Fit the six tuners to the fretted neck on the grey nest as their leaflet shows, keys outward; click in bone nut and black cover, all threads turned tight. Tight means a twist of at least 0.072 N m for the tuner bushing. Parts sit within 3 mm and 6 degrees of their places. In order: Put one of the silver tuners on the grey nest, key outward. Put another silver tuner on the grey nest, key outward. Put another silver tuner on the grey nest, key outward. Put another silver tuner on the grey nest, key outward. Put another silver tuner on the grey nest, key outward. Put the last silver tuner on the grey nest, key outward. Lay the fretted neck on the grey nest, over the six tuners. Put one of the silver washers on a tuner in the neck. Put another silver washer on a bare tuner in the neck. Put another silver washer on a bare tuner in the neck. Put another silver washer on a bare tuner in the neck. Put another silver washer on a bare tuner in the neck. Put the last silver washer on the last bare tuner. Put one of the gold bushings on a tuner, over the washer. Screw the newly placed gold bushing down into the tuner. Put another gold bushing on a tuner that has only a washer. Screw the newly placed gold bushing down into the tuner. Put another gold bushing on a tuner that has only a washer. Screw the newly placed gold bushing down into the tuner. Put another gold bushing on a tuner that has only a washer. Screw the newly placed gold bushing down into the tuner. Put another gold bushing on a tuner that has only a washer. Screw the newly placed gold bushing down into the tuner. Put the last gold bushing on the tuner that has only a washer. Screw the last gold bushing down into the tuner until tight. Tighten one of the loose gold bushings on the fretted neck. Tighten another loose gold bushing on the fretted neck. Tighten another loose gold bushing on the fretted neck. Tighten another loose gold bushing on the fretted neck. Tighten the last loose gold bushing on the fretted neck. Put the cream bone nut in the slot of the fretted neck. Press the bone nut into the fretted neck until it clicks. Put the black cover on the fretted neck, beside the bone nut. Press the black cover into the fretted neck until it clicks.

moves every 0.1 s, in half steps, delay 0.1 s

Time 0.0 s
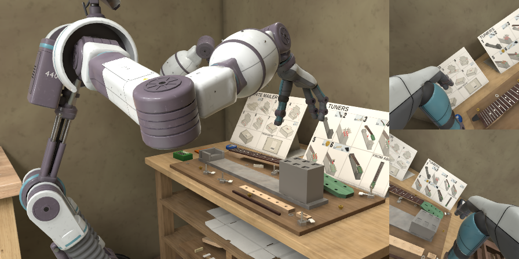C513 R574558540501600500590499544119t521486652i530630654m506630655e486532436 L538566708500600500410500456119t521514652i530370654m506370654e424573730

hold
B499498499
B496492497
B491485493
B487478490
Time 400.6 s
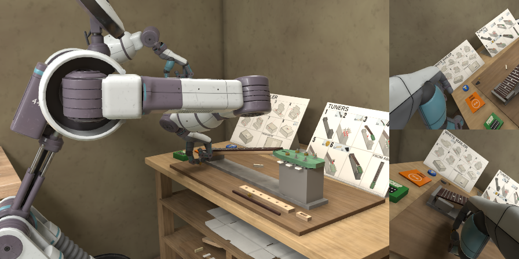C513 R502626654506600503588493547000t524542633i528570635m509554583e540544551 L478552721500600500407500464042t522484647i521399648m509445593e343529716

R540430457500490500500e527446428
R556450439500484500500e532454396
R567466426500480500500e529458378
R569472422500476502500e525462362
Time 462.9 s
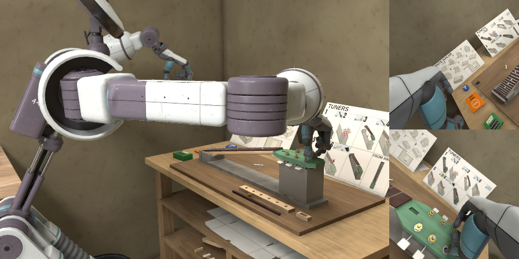C513 R595597562500600498574502567004t524541633i527576636m509554583e530532442 L478553721500600500407500464042t522484647i521399648m509445593e342529716

R504498500506432501500m500500505e500506500
R502500502504432502500t500502500i500497499m500500509
R502500504502432502500t500505500i500494499
R502502504502430502500
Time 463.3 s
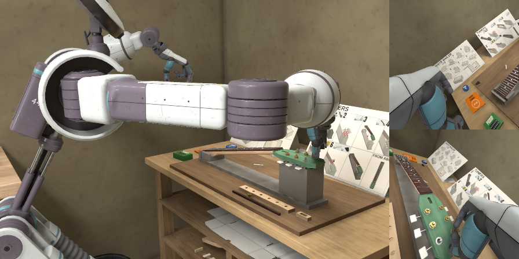C513 R595596563500600499533500594002t524542633i527575636m509554591e529533442 L478552721500600500407500464042t522484647i521399648m509445593e343529716

R502500504502446502500t500504500i500498500
Rt500500499i500499499
R500500500500514502500t500502498i500497498m500500498
R498500498500548500500i501497498m500500496
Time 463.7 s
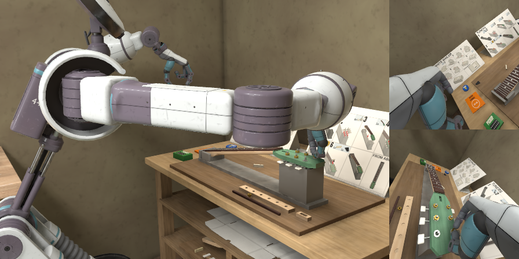C513 R595596563500600500505500600000t524544633i527572635m509554593e532537447 L478553721500600500407500464042t522484647i521399648m509445593e343529716

R498500498500566500500i501496499
R498500496500570500500t501504499m500500496
R498500498500570498500i501495498m500500496
R498500498500568498500t501505498i501494498m500500496
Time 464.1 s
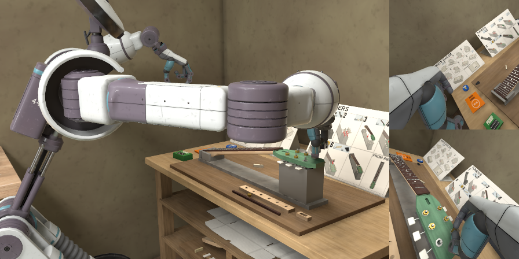C513 R595596562499600500549501587000t524544633i527572635m509554588e529534442 L478552721500600500407500464042t522484647i521399648m509445593e342529716

R498500498500568498500t501506497i501494497m500500496e500488500
R498500498498570498500i501493497m500500496
R496502500498576498500t501507497m500500496
R496502500498584498500e524498540
